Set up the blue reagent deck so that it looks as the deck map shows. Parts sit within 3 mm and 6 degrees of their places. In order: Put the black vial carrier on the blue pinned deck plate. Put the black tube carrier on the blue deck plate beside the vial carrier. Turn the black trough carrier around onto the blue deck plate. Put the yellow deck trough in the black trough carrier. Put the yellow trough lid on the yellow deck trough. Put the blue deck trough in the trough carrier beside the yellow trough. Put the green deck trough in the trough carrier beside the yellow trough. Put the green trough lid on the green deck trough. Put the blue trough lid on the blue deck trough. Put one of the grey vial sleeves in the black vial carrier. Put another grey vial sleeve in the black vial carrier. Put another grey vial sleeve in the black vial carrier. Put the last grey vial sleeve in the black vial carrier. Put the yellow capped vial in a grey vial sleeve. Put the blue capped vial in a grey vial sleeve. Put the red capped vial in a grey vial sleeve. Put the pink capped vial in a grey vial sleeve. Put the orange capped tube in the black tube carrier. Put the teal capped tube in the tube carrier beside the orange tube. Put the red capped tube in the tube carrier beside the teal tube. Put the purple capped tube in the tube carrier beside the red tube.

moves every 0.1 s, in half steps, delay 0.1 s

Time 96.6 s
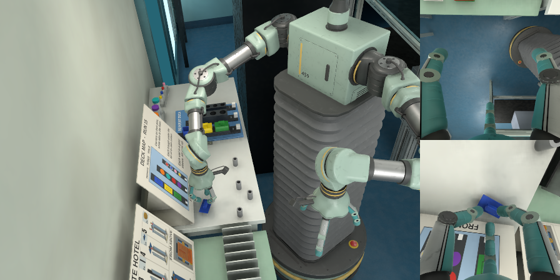C543 R466771465500600500473500404028t500478646i519511646m481511647e474685531 L554717391500600500442500582142t500582647i571459647m429459647e624669394

hold
R500498504
hold
hold
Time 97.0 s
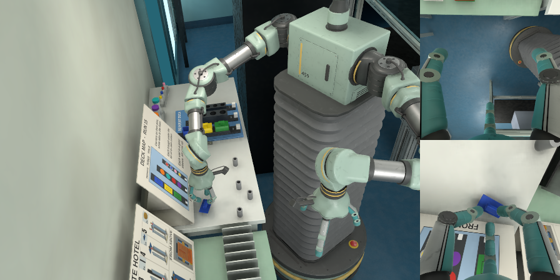C543 R466771465500600500473500404028t500478646i519511646m481511647e474685531 L554717391500600500442500582142t500582647i571459647m429459647e624669394

R500502506
R501510508
R501524508
R500534506
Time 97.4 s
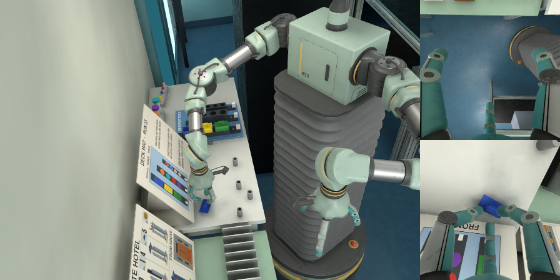C543 R466772465500600500473500404028t500478646i519511646m481511647e474686531 L554717391500600500442500582142t500582647i571459647m429459647e624669394

R502534506
R501524504
R501510504
hold
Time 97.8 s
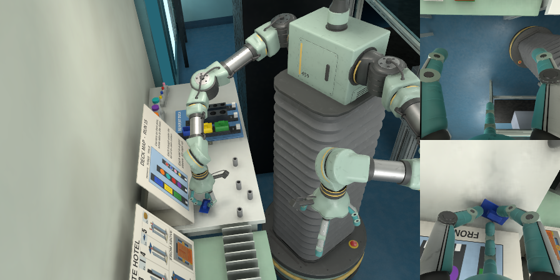C543 R465777466500600500473500404028t500478646i519511646m481511647e475690530 L554717391500600500442500582142t500582647i571459647m429459647e624669394

hold
hold
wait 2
Rt500505500i496498500m504497500
hold
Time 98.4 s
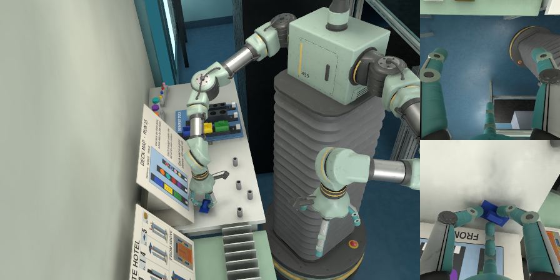C543 R466778466500600500473500404028t500478646i519511646m481511647e475691530 L554717391500600500442500582142t500582647i571459647m429459647e624669394

Rt500505500i496498500m504497500
Rt500505500i496498500m505498500
Rt500505500i496498500m505498500
Rt500505500i496497500m505498500
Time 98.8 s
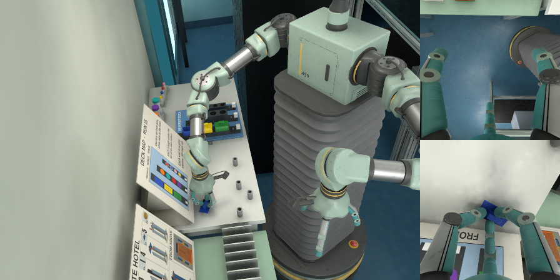C543 R466778466500600500473500404015t500485646i514508647m487508647e475691530 L554717391500600500442500582142t500582647i571459647m429459647e624669394

Rt500505500i500499500m501500500
Rt500501500i498499499m502499499
Rt500503497i493497496m507496496
Rt500505496i489495494m510494494
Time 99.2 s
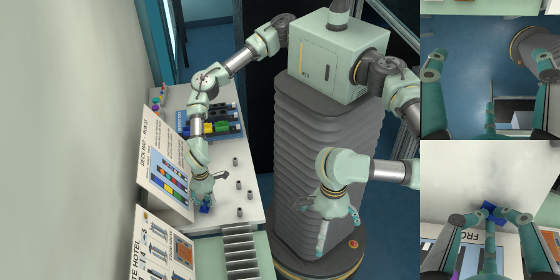C543 R466778466500600500473500404011t500489647i513507647m488507647e475691530 L554717391500600500442500582142t500582647i571459647m429459647e624669394

R501490504t500505497i491496495
R500476506500502500500
R498452518500508500500m509496496
R495426538500514500500
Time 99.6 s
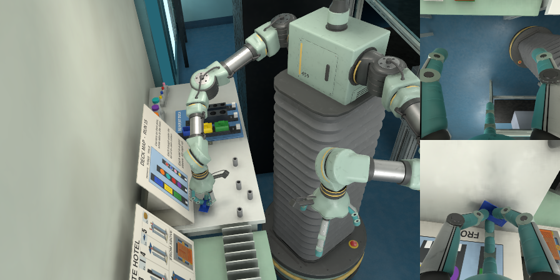C543 R466776466500600500473500404009t500489645i512506646m489506646e475690531 L554717391500600500442500582142t500582647i571459647m429459647e624669394

R490410562499522498500i492497497e456428558
R487408582501528497500e454426576
R483422601500536496500e457434589
R481442612500538496500
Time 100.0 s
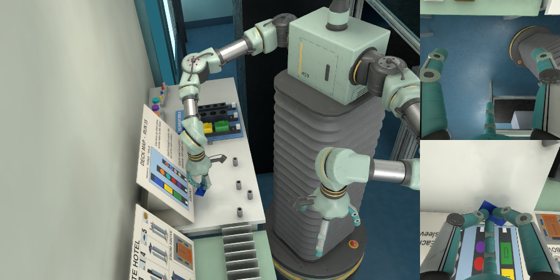C543 R464761476501600500460500408009t500489645i512507646m489506646e468678541 L554717391500600500442500582142t500582647i571459647m429459647e624669394

R480464621500542494500
R480482626500542494500
R479494630500544494500
R478498631500542496500
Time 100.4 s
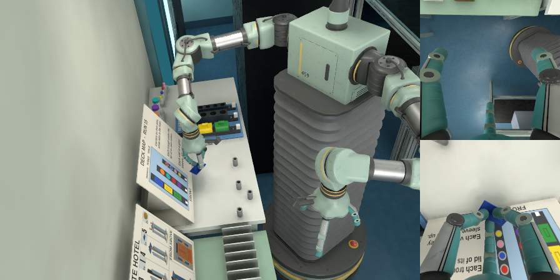C543 R460756497504600499438501422009t500489645i512507646m489506646e462671561 L554717391500600500442500582142t500582647i571459647m429459647e624669394

R479498628500544496500
R479498628499542496500i491497495m510497495
R479498628499544496500
R479498630499544496500
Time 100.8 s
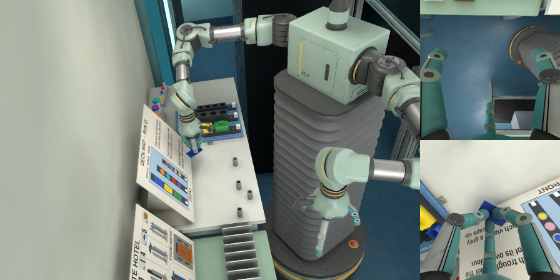C543 R457756520505600497420503441009t500489645i512507646m489506646e462669583 L554717391500600500442500582142t500582647i571459647m429459647e624669394

R481498628499544496500
R479498628499542496500
R481498628499542496500
R481498628499542496500
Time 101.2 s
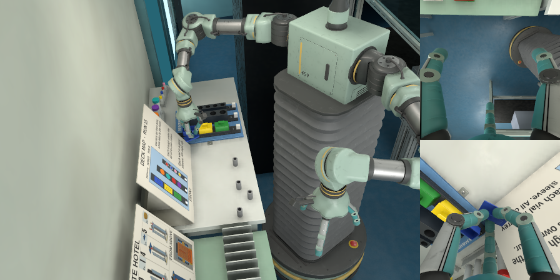C543 R453756542506600494407504464009t500489645i512507646m489506646e467669606 L554717391500600500442500582142t500582647i571459647m429459647e624669394

R484498615499540496500
R485498596497534499500
R491500566497526499500
R495506536
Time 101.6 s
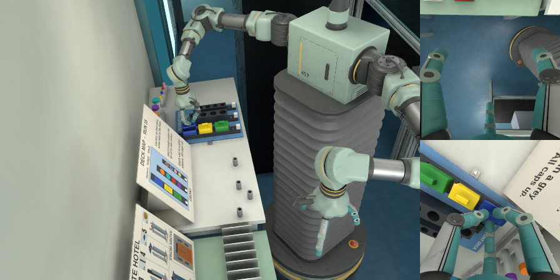C543 R450756562506599491401505487009t500489645i512507646m489506646e476669623 L554717391500600500442500582142t500582647i571459647m429459647e624669394

R499514513500506500500
R501524502t500503499i490498496
R502524499
R503516501
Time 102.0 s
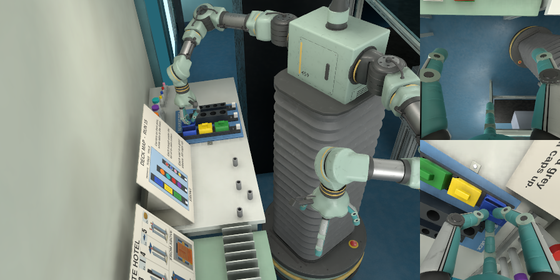C543 R449759565506599490401505491009t500489646i512507646m489506646e478669626 L554717391500600500442500582142t500582647i571459647m429459647e624669394

hold
hold
hold
hold
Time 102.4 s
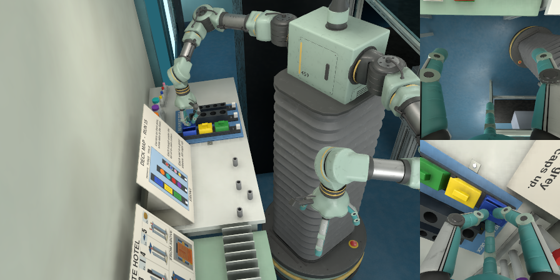C543 R449761565506599490401505491009t500489646i512507646m489506646e477670625 L554717391500600500442500582142t500582647i571459647m429459647e624669394

hold
hold
R504496499
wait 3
R502498499
R502502499503498501500
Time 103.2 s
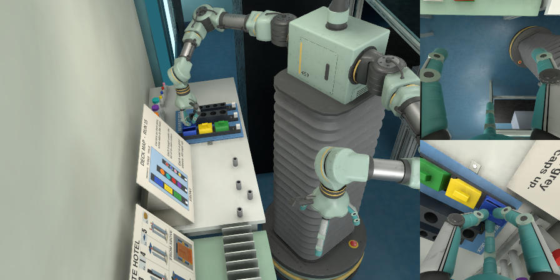C543 R450760565506599490401505491009t500489646i512507646m489506646e477670625 L554717391500600500442500582142t500582647i571459647m429459647e624669394

R503504497505498502500
R504508499
R504510499
R501510504
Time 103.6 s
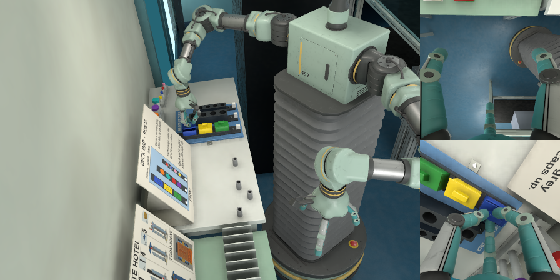C543 R450761564505600493401505490009t500489646i512507646m489506646e477670624 L554717391500600500442500582142t500582647i571459647m429459647e624669394

R498508505
R494506507
R492506507
R496506506503500503500e491494487
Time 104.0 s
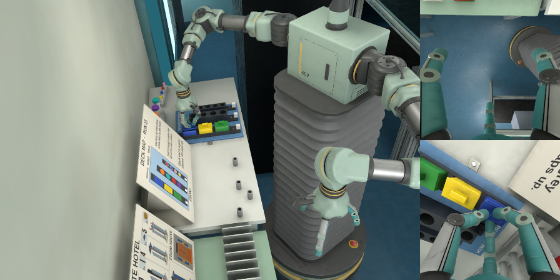C543 R449764565505600493401505490009t500489646i512507646m489506646e476671624 L554717391500600500442500582142t500582647i571459647m429459647e624669394

R501506502508500505500e489498483
R505504496512498508500
R508504493514500509500m510497495
R507504495513500510500
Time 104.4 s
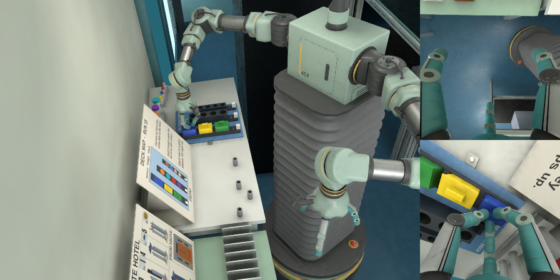C543 R448765565503600497401503490009t500489646i512507646m489506646e475671622 L554717391500600500442500582142t500582647i571459647m429459647e624669394

R506504498
R504502499503500503500
hold
hold
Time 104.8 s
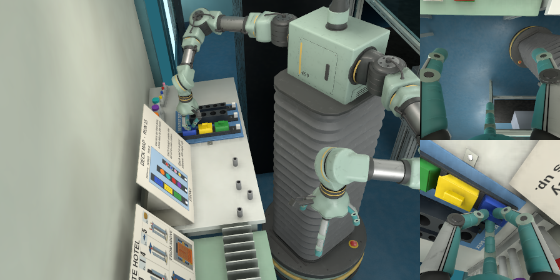C543 R449766564498600502400499490009t500489646i512507646m489506646e474671619 L554717391500600500442500582142t500582647i571459647m429459647e624669394

hold
R503498501t500501499i495499498m506498497
R503496501t500501500i499500500m501500500
Rt500499500i501501500m499501500
R503492501t500497500i502501500m498501500
R503480501t500496500i503502500m497502500
R501466502t500492501i506504500m494504500
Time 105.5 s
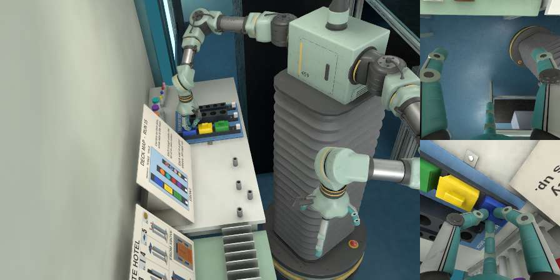C543 R449766564499600503400499490013t500488646i514508646m487507647e474671619 L554717391500600500442500582142t500582647i571459647m429459647e624669394

R503460501t500492501i505503500
R506464498
R516476487500496500500t500497500
R532486471500492500500
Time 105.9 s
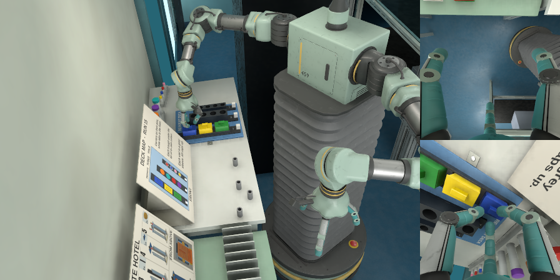C543 R449760564498600502400499490027t500479647i519511646m481511647e475669621 L554717391500600500442500582142t500582647i571459647m429459647e624669394

R556494444499484498500t500499500e478494459
R577498423499478498500
R591498409499472498500
R596498405499470498500
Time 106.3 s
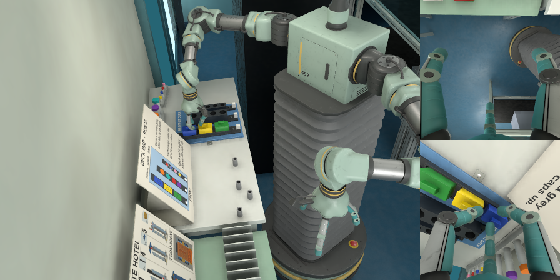C543 R457759556499600502402499482028t500478647i519511646m481511647e472668616 L554717391500600500442500582142t500582647i571459647m429459647e624669394

R598498404499470498500
R598498404497470499500
R598498404497468499500
R596500405497468499500
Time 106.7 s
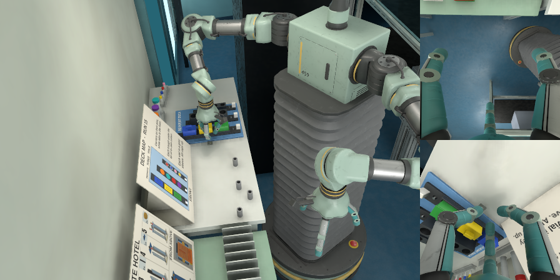C543 R474759539499600502407500464029t500478647i519511646m481511647e465669601 L554717391500600500442500582142t500582647i571459647m429459647e624669394

R591516409499470498500
R585534416499476498500
R568546433499482498500
R549542455499488498500
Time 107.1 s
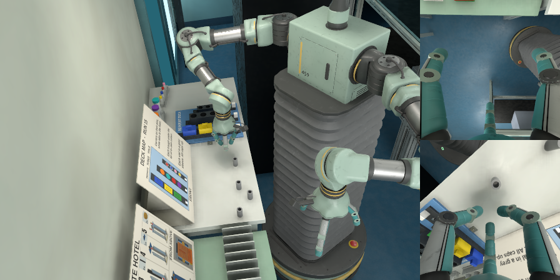C543 R490761522499600501415500448029t500478647i519511646m481511647e461673579 L554717391500600500442500582142t500582647i571459647m429459647e624668394

R526528479
hold
hold
hold
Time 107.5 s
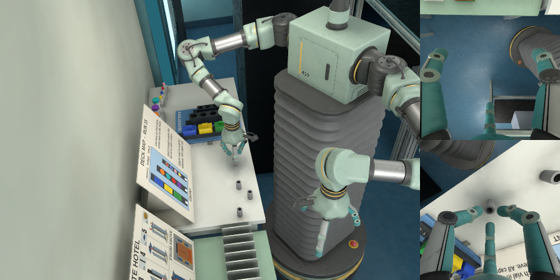C543 R496767515500600501417501444029t500478647i519511646m481511647e462679569 L554717391500600500442500582142t500582647i571459647m429459647e624668394

hold
hold
hold
R499498503
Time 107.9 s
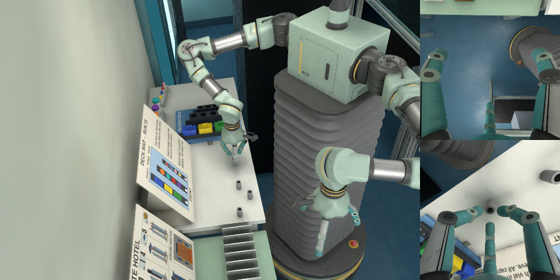C543 R496767516500600501417501444029t500478647i519511646m481511647e462679569 L554717391500600500442500582142t500582647i571459647m429459647e624668394

hold
R498498505
R500498504
hold
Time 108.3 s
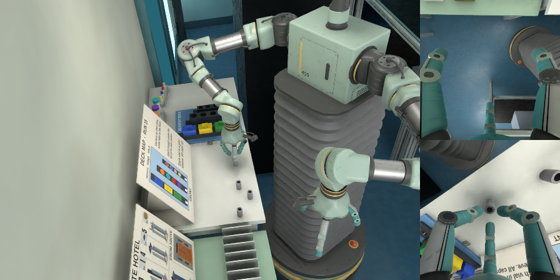C543 R496767516500600501417501444029t500478647i519511646m481511647e462679569 L554717391500600500442500582142t500582647i571459647m429459647e624669394

hold
R503504503498498501500
R503512503
R503524503498498501500
R501534502
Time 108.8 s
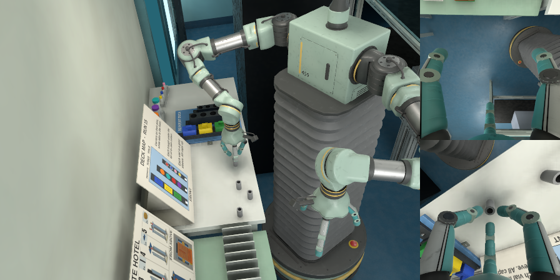C543 R496769516500600500418500443029t500478647i519511646m481511647e462680570 L554717391500600500442500582142t500582647i571459647m429459647e624669394

R501532504
R501524502
R501512504
hold
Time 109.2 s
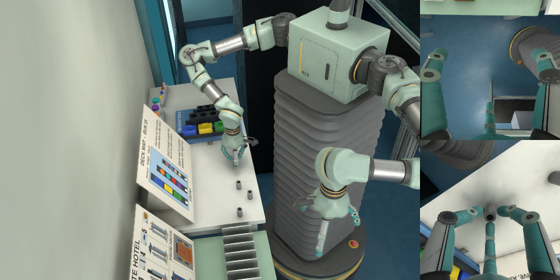C543 R496774516500600500418500443029t500478647i519511646m481511647e463684569 L554717391500600500442500582142t500582647i571459647m429459647e624669394

hold
hold
Rt500504500i497498500m504497500
R501496502t500505500i496497500m505497500
Rt500505500m505497500
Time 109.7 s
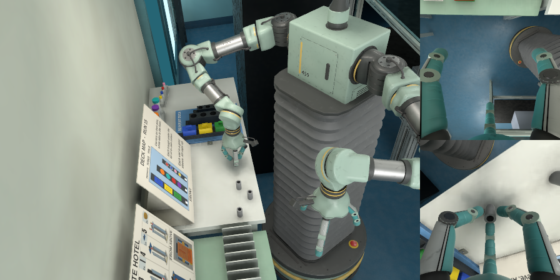C543 R496775516500600500418500443025t500480647i518511646m483510647e463685569 L554717391500600500442500582142t500582647i571459647m429459647e624669394

Rt500505500i496498500m505497500
Rt500505500i496498500m505497500
Rt500501500i499500500m502499499
Rt500504498i495497497m506496496
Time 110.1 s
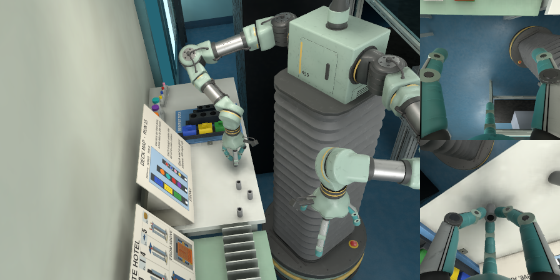C543 R496774516500600500418500443017t500484647i515509647m486508648e463684569 L554717391500600500442500582142t500582647i571459647m429459647e624669394

Rt500507496i491495495m510494494
Rm509495495
hold
hold
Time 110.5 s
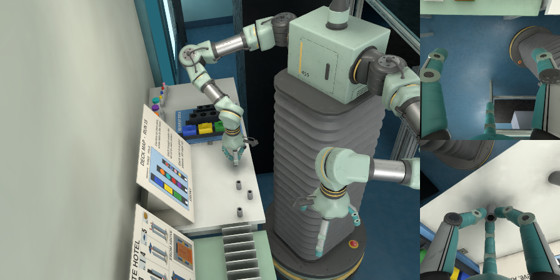C543 R496775516500600500418500443015t500485646i515509646m487507647e463684569 L554717391500600500442500582142t500582647i571459647m429459647e624669394

Ri492495496
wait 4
R501494502
R500482504
R496464512
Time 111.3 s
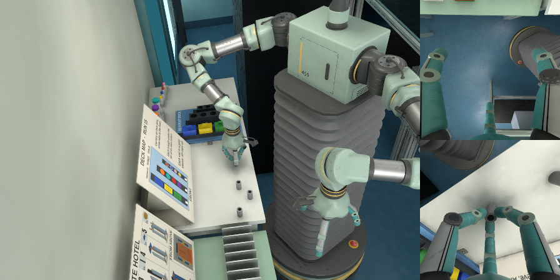C543 R496774516500600500418500443015t500485646i515508646m487507647e463684569 L554717391500600500442500582142t500582647i571459647m429459647e624669394

R488436530
R482412552
R471404574
R464412591500498500500
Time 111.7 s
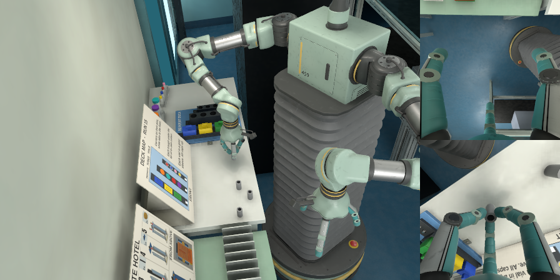C543 R494765520500600500418500443015t500485646i515508646m487507646e462677575 L554717391500600500442500582142t500582647i571459647m429459647e624669394

R456434607
R451456618
R449478625500498500500
R450492626m508497496
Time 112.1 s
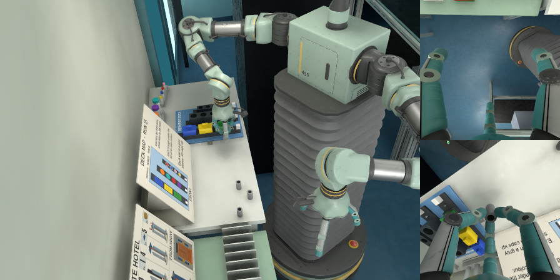C543 R487752537500600499419499442015t500485646i515508646m487507646e465667599 L554717391500600500442500582142t500582647i571459647m429459647e624669394

R450498626500496500500
R448498625
R448498625502496499500t500503498i494497497m505498498
R448498625
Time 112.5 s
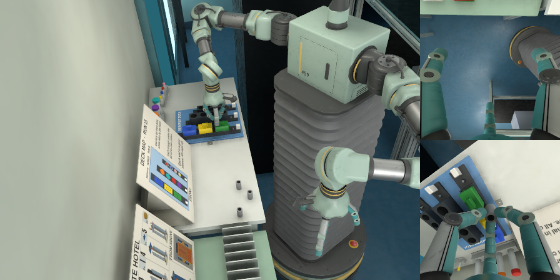C543 R478752559500600499420499441015t500485646i515508646m488508646e478667626 L554717391500600500442500582142t500582647i571459647m429459647e624669394

R448498625503496501500
R448498625
R449498625e581512565
R451498624e572514554
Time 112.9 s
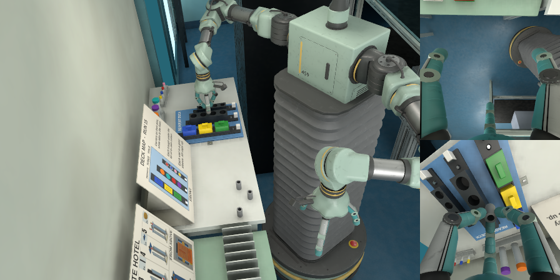C543 R469751581500600499421500439016t500484646i515508646m487508647e493668643 L554717391500600500442500582142t500582647i571459647m429459647e624669394

R454498614500498500500e561518541
R461498599
R473500568
R485506540
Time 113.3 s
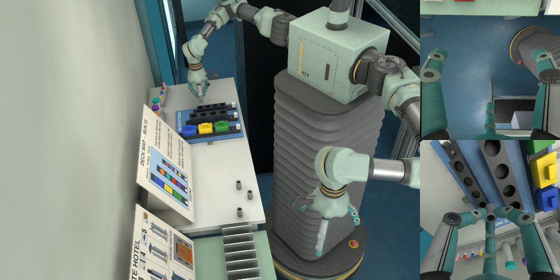C543 R460752602501600499421500439016t500484646i515508646m487508647e506671652 L554717391500600500442500582142t500582647i571459647m429459647e624669393

R495526515
R500546504
R502556499
R503548501501500502500
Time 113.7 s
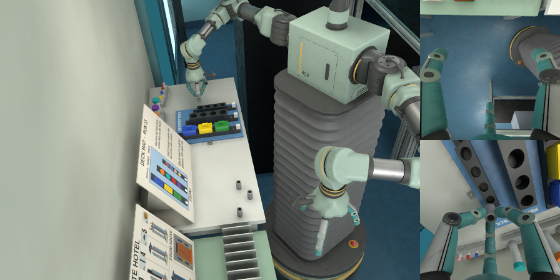C543 R458756607501600499421500438016t500484646i515508646m487508647e506671652 L554717391500600500442500582142t500582647i571459647m429459647e624669393

R503528501t500504498i493496496m506497497
R503510501t500504499i493496497m505497498
hold
hold
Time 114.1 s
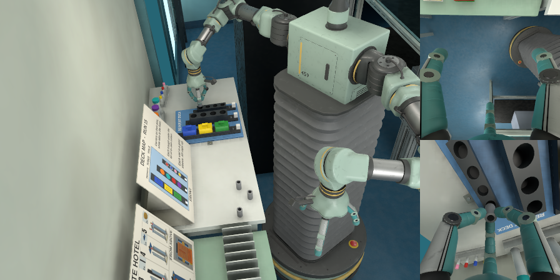C543 R458763607500600500421500438016t500484646i515508646m487508647e504671650 L554717391500600500442500582142t500582647i571459647m429459647e624669393

hold
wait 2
R504498499
hold
R504496499
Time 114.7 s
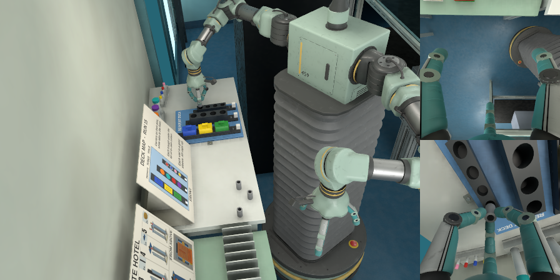C543 R458763607500600500421500438016t500484647i515508646m487507647e503670650 L554717391500600500442500582142t500582647i571459647m429459647e624669393

hold
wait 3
R503500501499500498500
R503502501499500496500
R503506501
